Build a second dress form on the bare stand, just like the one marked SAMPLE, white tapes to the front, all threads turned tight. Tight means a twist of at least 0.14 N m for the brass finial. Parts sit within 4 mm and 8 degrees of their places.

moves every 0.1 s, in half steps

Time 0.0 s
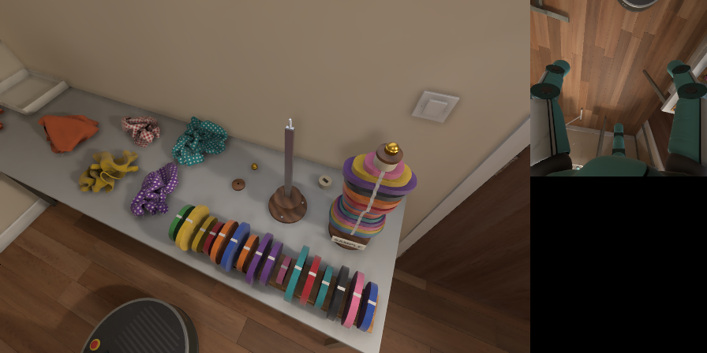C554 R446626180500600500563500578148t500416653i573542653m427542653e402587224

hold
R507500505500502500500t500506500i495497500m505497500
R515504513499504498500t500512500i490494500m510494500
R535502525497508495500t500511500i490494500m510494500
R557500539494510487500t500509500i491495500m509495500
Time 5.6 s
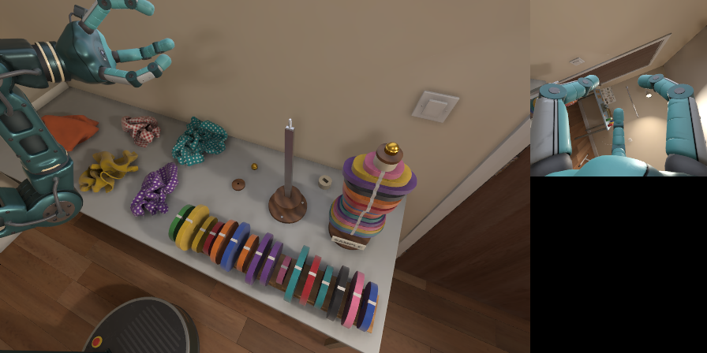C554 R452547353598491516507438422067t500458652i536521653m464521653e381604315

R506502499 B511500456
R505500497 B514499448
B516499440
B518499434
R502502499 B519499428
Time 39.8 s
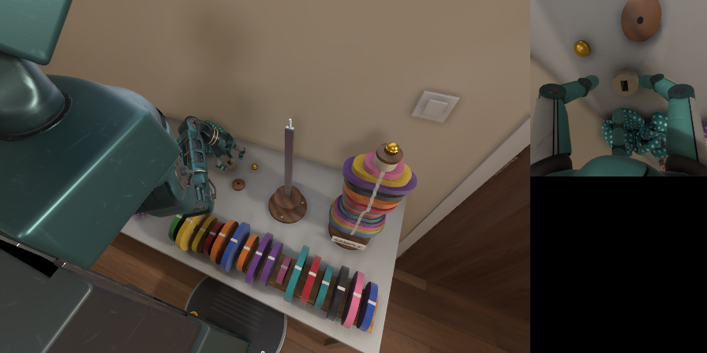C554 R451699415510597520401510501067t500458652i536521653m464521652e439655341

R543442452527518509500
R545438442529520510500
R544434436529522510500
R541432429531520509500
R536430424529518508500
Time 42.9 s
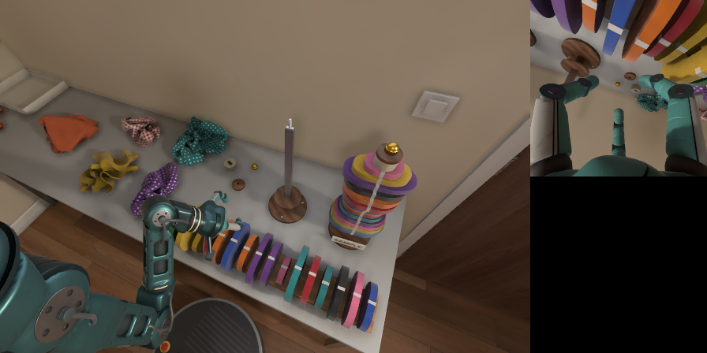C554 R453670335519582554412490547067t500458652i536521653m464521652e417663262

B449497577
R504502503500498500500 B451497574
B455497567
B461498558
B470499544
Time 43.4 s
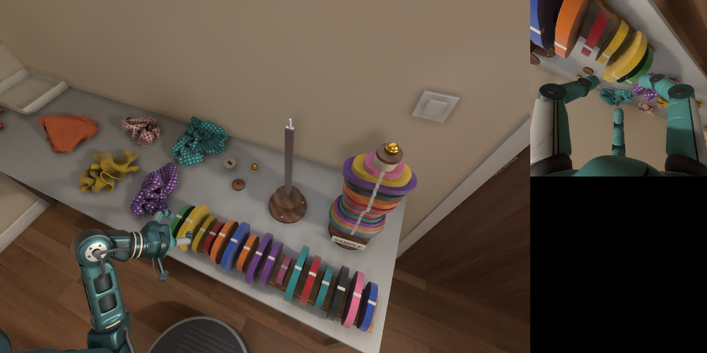C554 R418670323505582558403490523067t500458652i536521653m464521652e401663243

R504500503 B481499528
B492499512
R506504508498502501500
hold
hold
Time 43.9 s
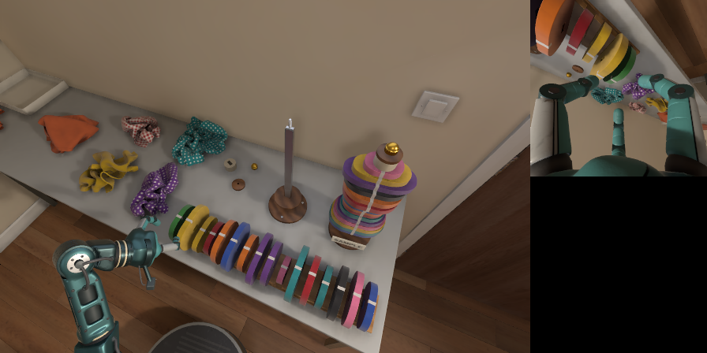C554 R412670320502582557402490519067t500458652i536521653m464521652e398663239

hold
hold
hold
hold
R503502501i499500500 B500500500
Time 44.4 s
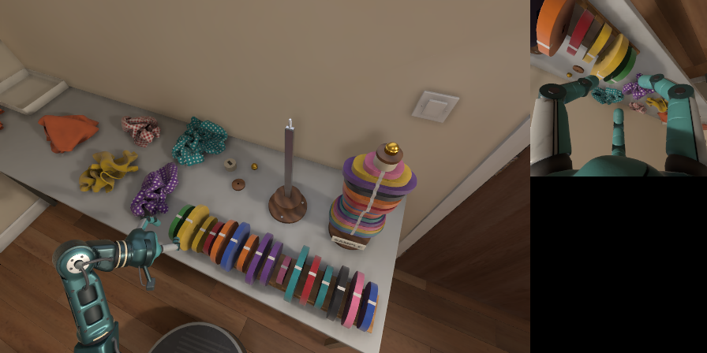C554 R412670319503582557402490519067t500458652i536521653m464521652e398663239

R511504499500502500500t500506500i494497500m505497500
R523508497501504497500t500511500i490494500m510494500
R546514493502508495500t500505500i496498500m504498500
R566522490501512493500t500509498i488493496m512493497
R583530484501516493500t500502500i498499500m502499500
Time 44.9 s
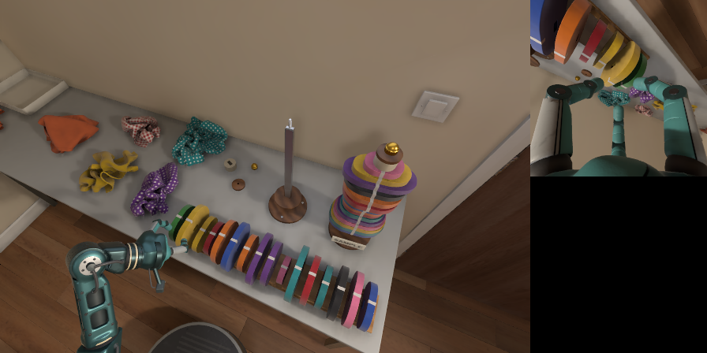C554 R419672318507581558403492523052t500466652i529517653m470517652e398663236

R592534479502518490500t500504499i494497498m505497498
R594536469502518490500t500514495i483490493m517490493
R589538463501518493500t500501500i499499500m501500500
R580536458502518495500t500508498i490494497m510494497
R568532462502516495500t500493504i510506505m491505505
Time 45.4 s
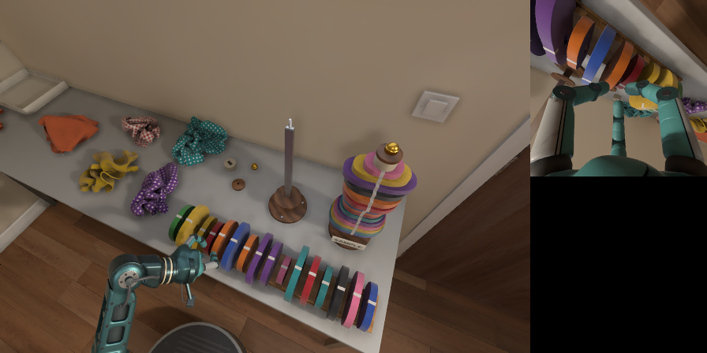C554 R444682310521580556408497538028t500475650i518510649m481511649e395662228

R548522470502512495500t500495502m493504503
R530514479500508496500i509505503
R513508491
R505502497
hold
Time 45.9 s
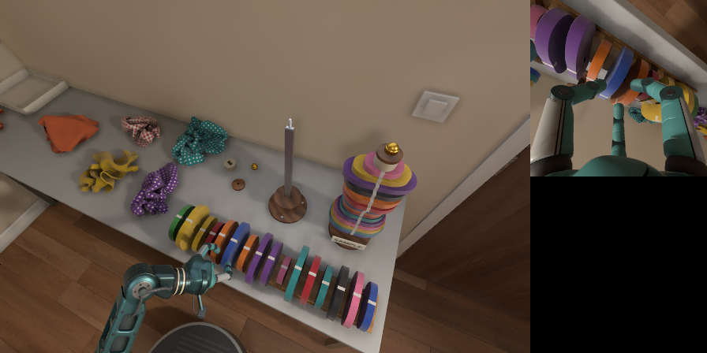C554 R451686306526579555410499543042t500470652i525515652m475514652e393662226

hold
R500500500
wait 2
R502504504
R503510505
R504518509
R506526513
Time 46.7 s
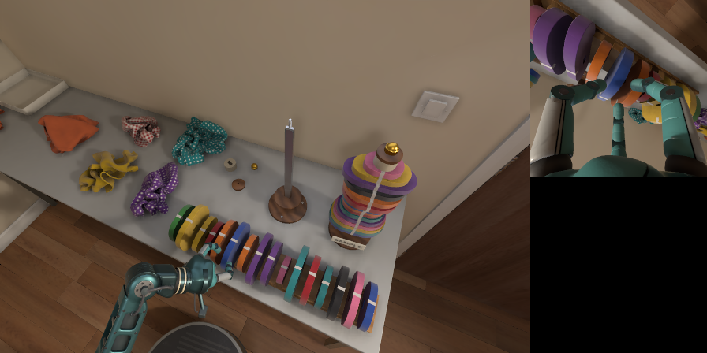C554 R452687307526579555410500544042t500470652i526515652m475515652e393662226

R507528514
R506528513
R504522509
R503514505
R501506502
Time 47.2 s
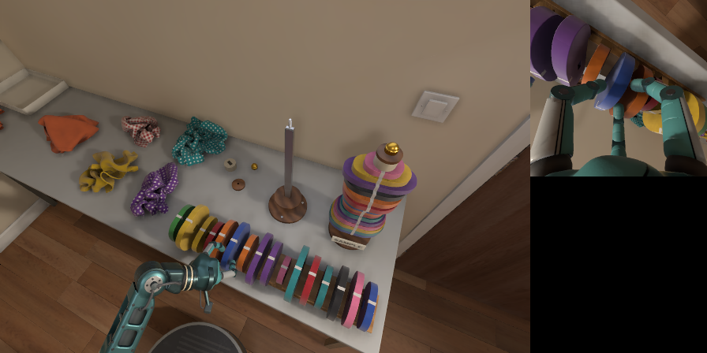C554 R453693310526579555410500543042t500470652i526515652m475515652e394662227

hold
hold
hold
Rt500504500i496498500m504498500
hold
Rt500504500i496498500m504498500
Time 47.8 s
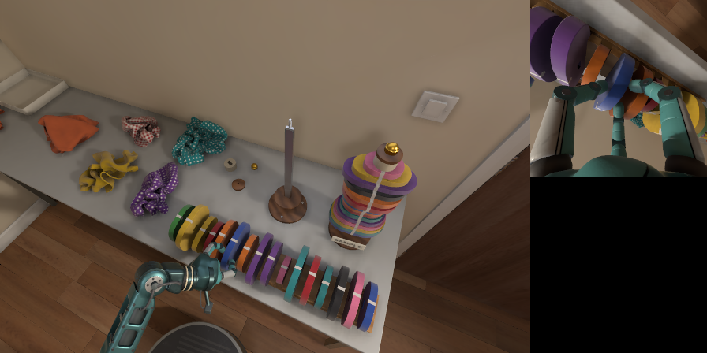C554 R453694310526579555410500543036t500474652i523513652m478513652e394662227

Rt500504500i496498500m504498500
Rt500504500i496498500m504498500
Rt500504500i496498500m504498500
Rt500499500i496498500m504498500
Rt500499500i499500500m505497500
Rm502499500
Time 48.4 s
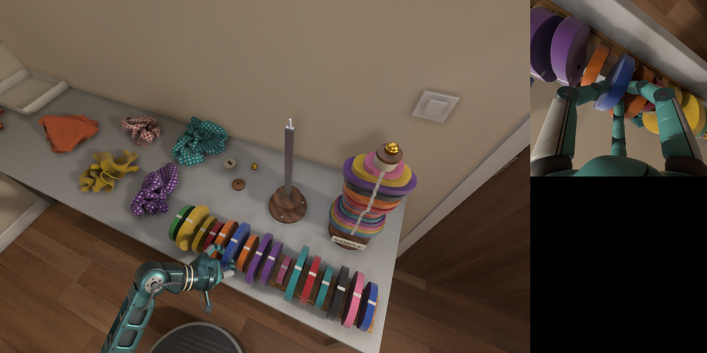C554 R453694309526579555410500543027t500475653i518511653m483510653e394662227

Rt500507498i493496497m507496497
Rt500513495i486492492m513493492
Rt500517493i481489489m518489489
R500496500i484491491
R498488501t500516493i487492493m513492492
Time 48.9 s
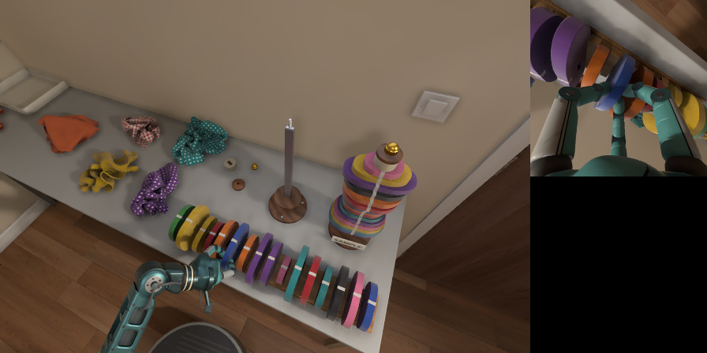C554 R453693309526579555410500544015t500479652i512507649m489506650e394662227

R499476503501500502500i489494494m511493494
R501462502m510493494
R504450503505504502500
R506442504511506504500
R512440505518510505500
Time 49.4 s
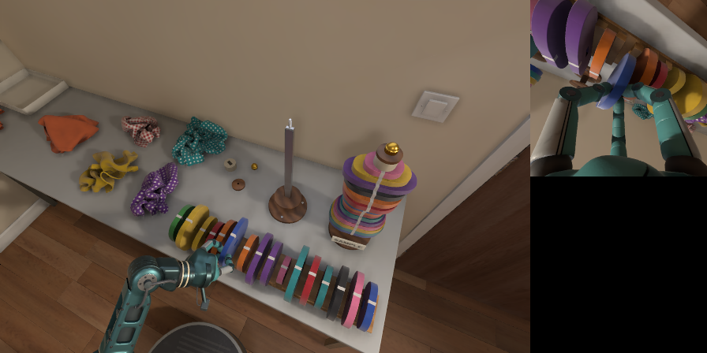C554 R454682310526577558411495546014t500480652i511507649m489506650e395663230

R516438505523516506500i490493495m510493494
R517440507527520509500i491493495m509493494
R518440509529520510500t500515493i491493495m509492494
R520442514531520509500i491493495m509492494
R522442523533520508500i491493495m509492494
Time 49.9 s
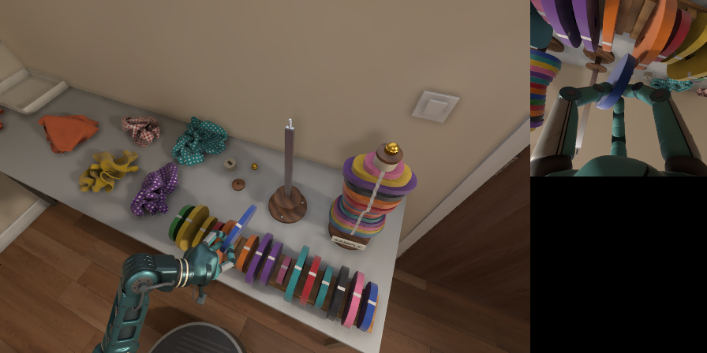C554 R459666313532563571421476557014t500480652i511507650m489506650e397663235

R523444533532522506500i491492495m509492494
R525444541531522505500i491492494m509492494
R526444548531522505500i491492494m508492494
R526444548533520504500i491492494m508492494
R527442545533520504500i492492494m508491494
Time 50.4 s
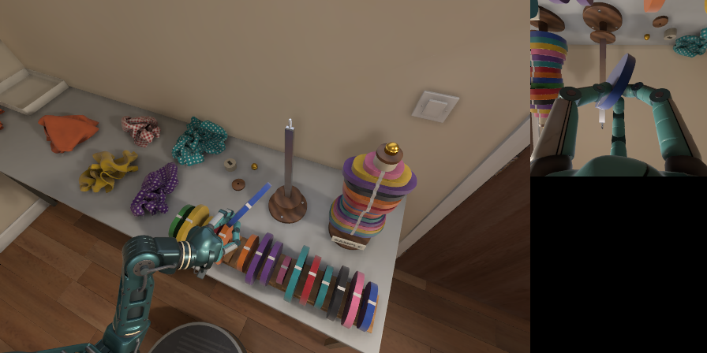C554 R466651325544543579434455561014t500480652i511507650m489506650e403662246

R526440543534520506500i492492494m508491494
R522438540532520506500i492492494m508491494
R519438539532520506500i492492495m508491494
R520438537532520506500t500516492i492492495m507491494
R519438533532520506500i492491495m507491494
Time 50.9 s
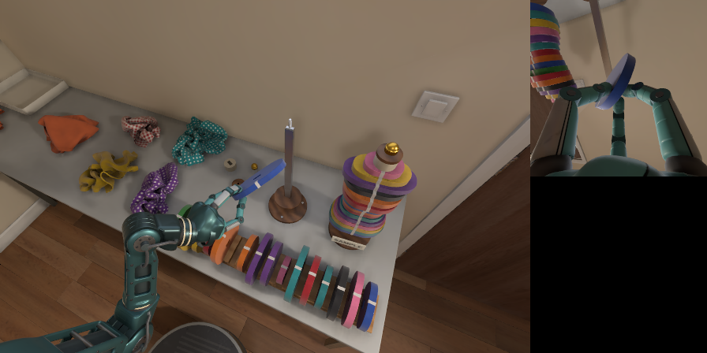C554 R472635335557523579448435556014t500480651i511507650m489506650e409660258

R517436530534518506500i492491495m507490494
R516436528534518506500i492491495m507490495
R515438526533518508500i492491495m507490495
R514438524533518508500i492491495m507490495
R512436521533518508500i492491494m507490494
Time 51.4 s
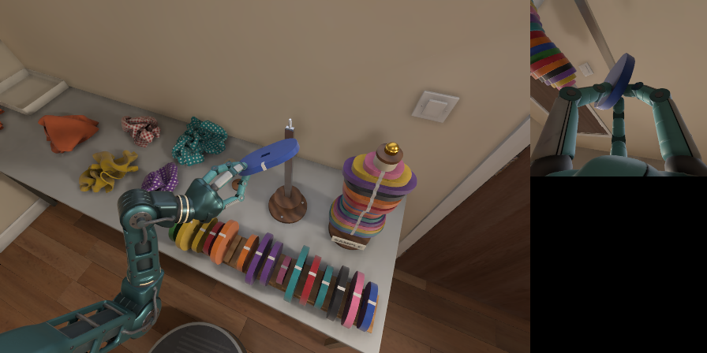C554 R476620341567506574460419543014t500480651i512507650m489506650e413655270

R511438517533518508500i492491494m507490494
R511440517532518511500i493491494m507490494
R511442517532518511500i493491495m506490495
R515448526531518514500i493491495m506490495
R519460539528518515500i493491495m506490495
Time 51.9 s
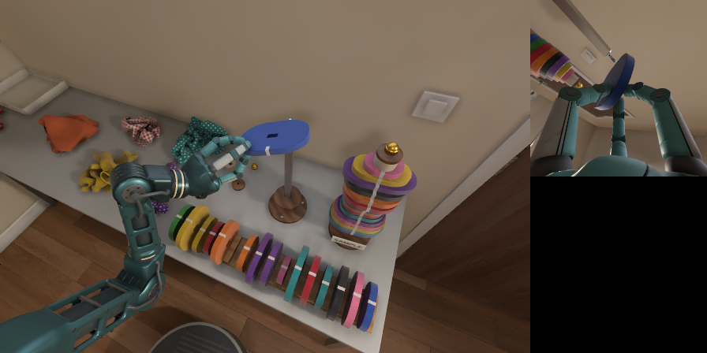C554 R480604346580493560476405521014t500480651i512507650m489506650e416648282

R527472556525518519500i493491495m506490495
R534482568522518523500i493491495m506490495
R536488574520518523500i493491495m506490495
R534492570520516522500i493491495m506490495
R526494557515512517500i493491495m506490495
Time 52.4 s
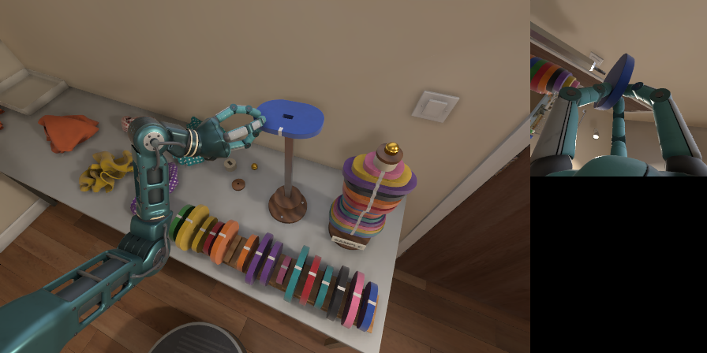C554 R489600363589499545497400505014t500480651i512507650m489506650e421634296

R519496538511508513500i494491495m505490495
R511496522i494491495m505490495
R504498509502500504500i494491495m505490495
Ri494490495m505490495
R500500500500500500500i494490495m505490495
Rt500516492i494490495m505490495
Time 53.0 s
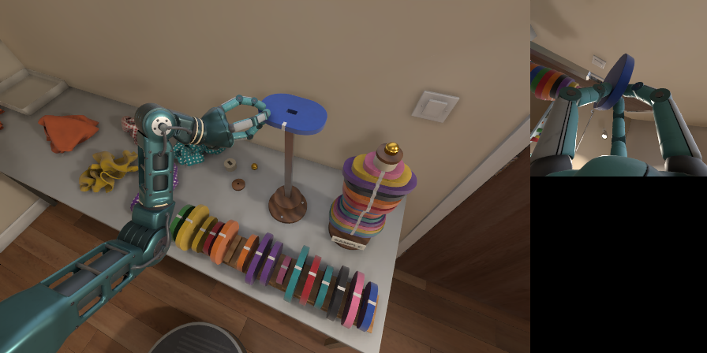C554 R491600367590502543502400501014t500480651i512507650m489506650e423629300

Ri494490495m505489495
Ri494490496m505489496
Ri494490496m505489496
Ri494490496m505489496
R499502498501500497500i494490495m505489495
R497504499i494490495m505489495
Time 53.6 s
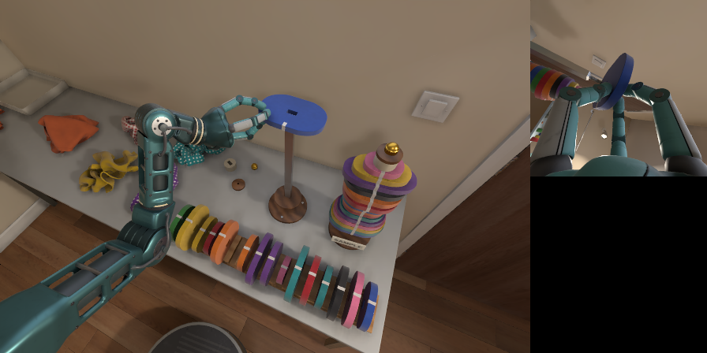C554 R491600367590502543501400501014t500480651i512507651m489507650e423629300

R496512500502500495500i494490495m505489495
R496522502501498493500i494490495m504489495
R496534502i494490495m504489495
R497538499501500497500i494490495m504489495
R497540499i494490495m504489496
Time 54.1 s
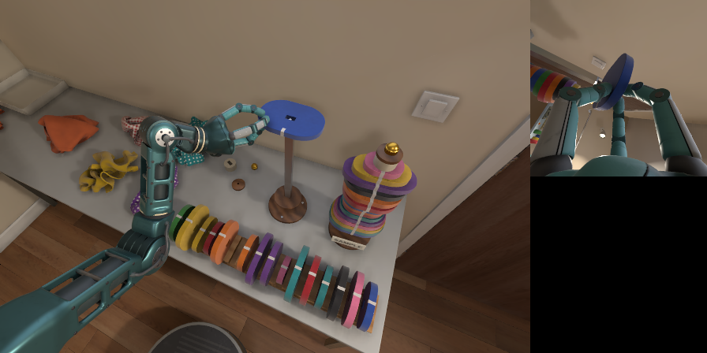C554 R490606367590498544498400500014t500480651i512507651m489507650e421634297

R500542500i494490495m504489496
R500536500i495490495m504489496
R500524500i495490495m504489496
R499514498i495490495m504489496
Ri495490495m505489495
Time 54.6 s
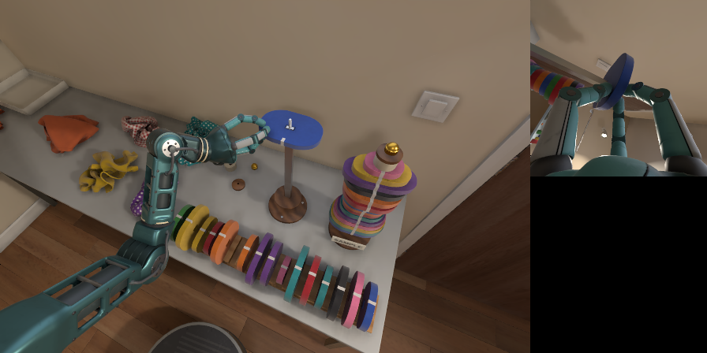C554 R490614367590498543497400500014t500480651i512507650m488507650e419638293

Ri495489495m505489495
Ri495489495m504489495
Ri495489495m504489495
Rt500508496i497495498m502495498
R500500500t500499500i499500500m500500501
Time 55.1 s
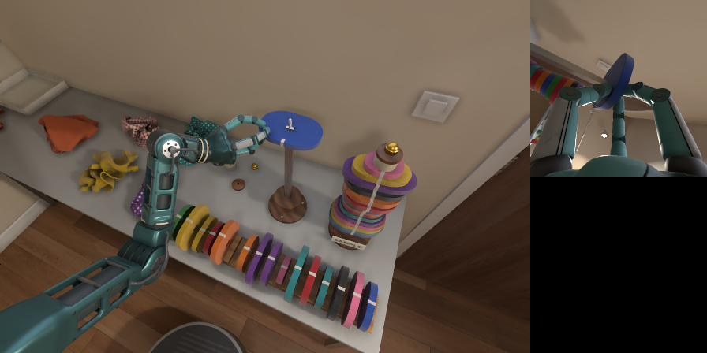C554 R490614367590498543497400500015t500480651i512507650m488507650e419638293

Ri501500500m499500500
Rt500499500i502501500m499501500
Rt500500499m498501499
Rt500499500i503501500m497502500
Rt500492500i512507501m488507501
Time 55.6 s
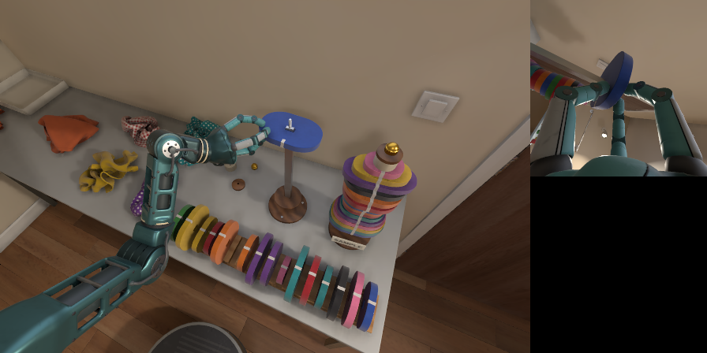C554 R490614367590498543497400500022t500475652i515508651m485508650e419638293

Rt500488500i516509501m483510501
Rt500488500i515508501m488507501
Rt500494501i506504501m494503501
R500502500t500499501
R500506500t500502501
